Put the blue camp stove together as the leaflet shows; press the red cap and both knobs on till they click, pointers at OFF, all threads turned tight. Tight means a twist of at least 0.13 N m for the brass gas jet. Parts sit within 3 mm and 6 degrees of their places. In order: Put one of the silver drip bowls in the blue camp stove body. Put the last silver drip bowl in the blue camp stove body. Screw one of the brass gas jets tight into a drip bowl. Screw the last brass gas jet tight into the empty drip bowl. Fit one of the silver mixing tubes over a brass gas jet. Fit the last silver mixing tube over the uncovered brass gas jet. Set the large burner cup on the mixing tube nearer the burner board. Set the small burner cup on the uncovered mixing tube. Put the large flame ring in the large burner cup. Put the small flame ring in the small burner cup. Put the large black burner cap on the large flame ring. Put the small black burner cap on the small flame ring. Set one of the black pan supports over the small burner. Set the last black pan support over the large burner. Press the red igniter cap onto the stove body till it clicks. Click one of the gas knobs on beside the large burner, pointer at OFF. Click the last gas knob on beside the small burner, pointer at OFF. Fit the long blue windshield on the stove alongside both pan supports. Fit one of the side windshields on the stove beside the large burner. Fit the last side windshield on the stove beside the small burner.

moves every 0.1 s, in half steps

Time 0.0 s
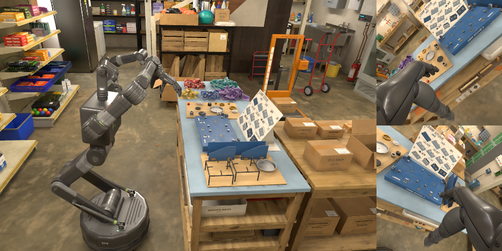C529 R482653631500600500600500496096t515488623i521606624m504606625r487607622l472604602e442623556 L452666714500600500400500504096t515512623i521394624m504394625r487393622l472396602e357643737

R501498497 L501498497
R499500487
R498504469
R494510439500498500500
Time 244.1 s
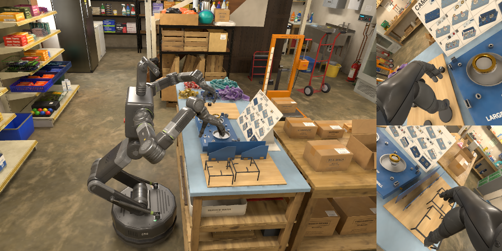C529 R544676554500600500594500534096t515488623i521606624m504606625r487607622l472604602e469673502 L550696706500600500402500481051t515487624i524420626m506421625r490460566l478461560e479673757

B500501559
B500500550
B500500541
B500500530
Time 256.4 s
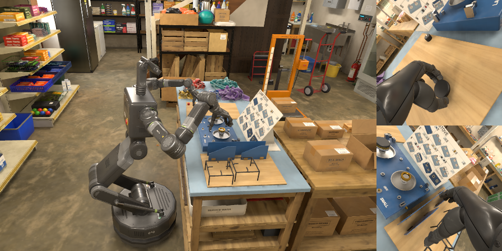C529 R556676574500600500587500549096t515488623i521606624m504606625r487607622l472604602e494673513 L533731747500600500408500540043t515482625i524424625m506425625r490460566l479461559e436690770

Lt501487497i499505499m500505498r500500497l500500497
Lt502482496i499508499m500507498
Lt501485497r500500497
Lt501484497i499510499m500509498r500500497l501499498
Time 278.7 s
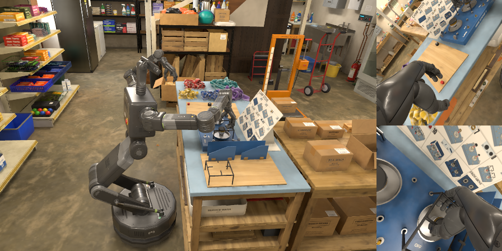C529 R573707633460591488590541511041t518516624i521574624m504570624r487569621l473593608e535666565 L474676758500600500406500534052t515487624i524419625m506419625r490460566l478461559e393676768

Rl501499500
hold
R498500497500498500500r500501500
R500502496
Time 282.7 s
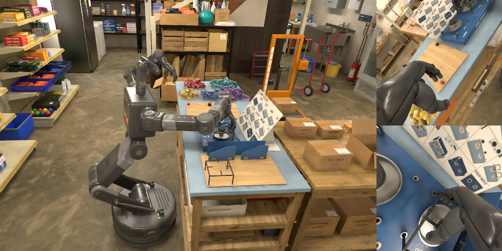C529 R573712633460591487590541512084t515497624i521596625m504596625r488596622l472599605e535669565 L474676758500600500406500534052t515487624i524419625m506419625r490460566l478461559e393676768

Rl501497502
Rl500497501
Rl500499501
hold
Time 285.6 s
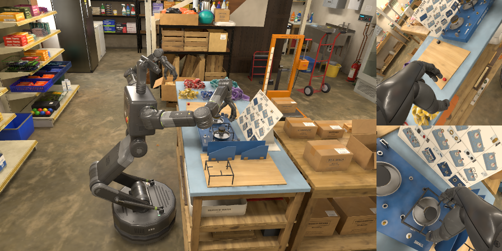C529 R570689631460591488590541512084t515497624i521596625m504596625r488596622l472597606e531659569 L473675766500600501406500535052t515487624i524419625m506419625r490460566l478461559e391676778

B512552500
B513556500
B513556499
B511552499
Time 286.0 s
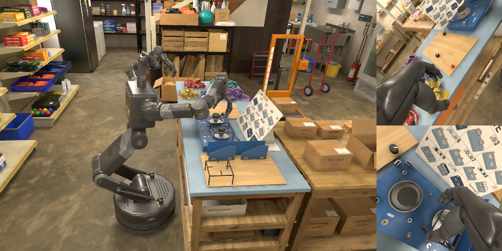C529 R567689656460591487590541512084t515497624i521596625m504596625r488596622l472597606e528659592 L470676791500600500406500535052t515487624i524419625m506419625r490460566l478461559e389676801

B510547500
B508538500
B506527500
B503513500
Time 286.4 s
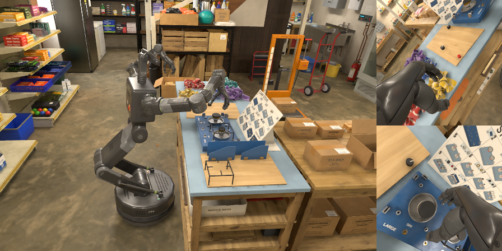C529 R564689673460591487590541512084t515497624i521596625m504596625r488596622l472597606e526659609 L468677809500600500406500535052t515487624i524419625m506419625r490460566l478461559e387675818

hold
hold
hold
hold
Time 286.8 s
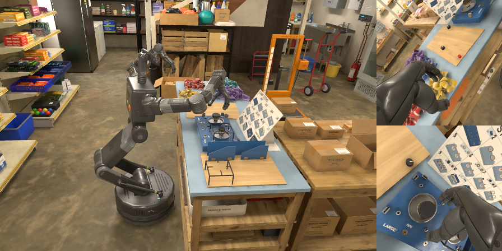C529 R565689672460591488590541512084t515497624i521596625m504596625r488596622l472597606e525659609 L468676807500600501406500535052t515487624i524419625m506419625r490460566l478461559e387675819

hold
hold
hold
hold
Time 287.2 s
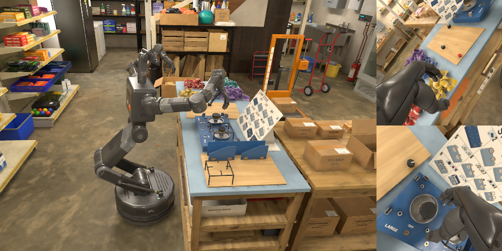C529 R564689674460591487590541512084t515497624i521596625m504596625r488596622l472597606e526659610 L468676809500600500406500535052t515487624i524419625m506419625r490460566l478461559e387676819

R500500477502504499500t500502500i500499500m500499500r500499500
R499502456502508499500t500501500l500499500
R501506420502516496500
R501510390502524496500
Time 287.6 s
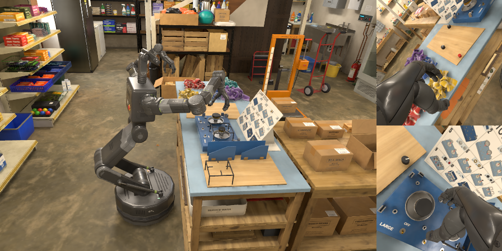C529 R564689666461591490591540508082t515498624i521595625m504595625r488596622l472596606e523661604 L468676809500600500406500535052t515487624i524419625m506419625r490460566l478461559e387676819

R503512368503532493500l501498501
R501512362505536492500
R501510362505540492500
R499510363504542491500l500501500
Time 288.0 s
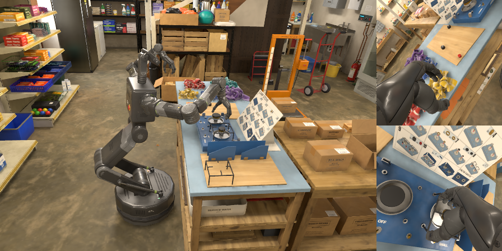C529 R565692640464593502592536487082t515498624i521595625m504595625r488596622l473594607e513666585 L468676808500600500406500535052t515487624i524419625m506419625r490460566l478461559e387676819

R500512365503546489500
R500512365503548489500l499502499
R499512363501552490500
R499512363500552488500
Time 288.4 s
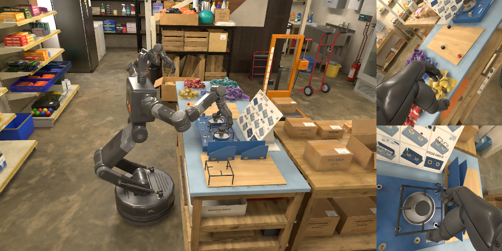C529 R566695614474595515586530458082t515498624i521595625m504595625r488596622l473594607e500671571 L468676808500600500406500535052t515487624i524419625m506419625r490460566l478461559e387676819

R500512365497554488500
R500512365497554488500
R500512367496554489500
R500512367496552489500
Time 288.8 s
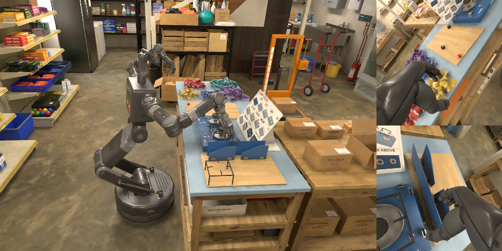C529 R566697587489597521567523429082t515498624i521595625m504595625r488596622l473593608e488675564 L468676808500600500406500535052t515487624i524419625m506419625r490460566l478461559e387676819

R501512369494550490500
R501512369494548490500
R501512369492546491500
R502514371492544491500
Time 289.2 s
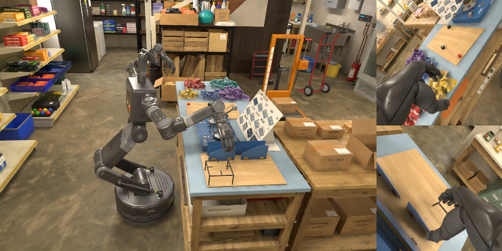C529 R567700561502598519541517410082t515498624i521595625m504595625r488596622l473593608e482676561 L468676808500600500406500535052t515487624i524419625m506419625r490460566l478461559e387676819

R502514371492542491500
R503514372493538492500
R502516382492532495500
R504522397493524497500
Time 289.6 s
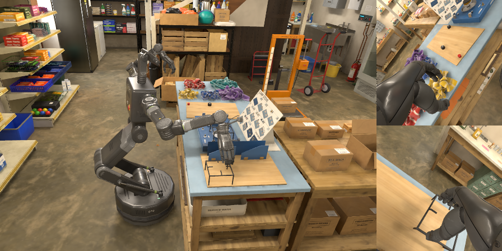C529 R567703535511599513516511402082t515498624i521595625m504595625r488596622l473593608e482677561 L468676808500600500406500535052t515487624i524419625m506419625r490460566l478461559e387676819

R504526432496516498500
R504526467496508498500
R504516491
R502506499
